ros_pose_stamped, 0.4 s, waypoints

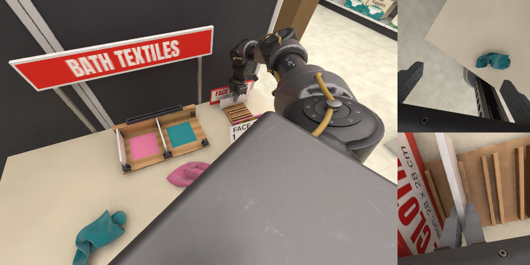R 452 -691 62, 0 0 -100, -91 42 0, 7. L 496 394 526, 0 0 -100, 0 -100 0, 110. Base. Head -45 55. Camera 101 -51 729, 41 -41 -82, -71 -71 0
right_pose: {position: {x: 0.4523, y: -0.6906, z: 0.0621}, orientation: {x: 0.540, y: -0.842, z: -0.001, w: 0.000}}
right_gripper: {position: 0.0074}
left_pose: {position: {x: 0.4957, y: 0.3938, z: 0.5261}, orientation: {x: -1.000, y: 0.000, z: 0.000, w: 0.000}}
left_gripper: {position: 0.1100}
base: {forward: 0.0000, left: 0.0000, turn_left: 0.000}
head: {pan: -0.785, tilt: 0.960}

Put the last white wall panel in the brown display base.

right_pose: {position: {x: 0.4521, y: -0.6807, z: 0.1618}, orientation: {x: 0.563, y: -0.826, z: 0.001, w: 0.000}}
right_gripper: {position: 0.0002}
left_pose: {position: {x: 0.4958, y: 0.3939, z: 0.5260}, orientation: {x: -1.000, y: 0.000, z: 0.000, w: 0.000}}
head: {pan: -0.784, tilt: 0.960}
